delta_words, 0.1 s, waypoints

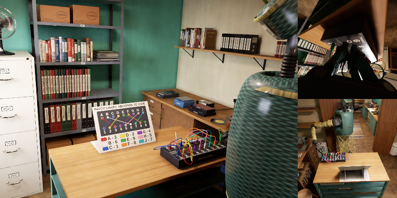R 533 650 1508, -75 64 17, -23 -1 -97, 13. Camera 1575, 1 26 97, 100 -5 0

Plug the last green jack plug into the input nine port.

R left 1 down 2 tipaway 0 close 13
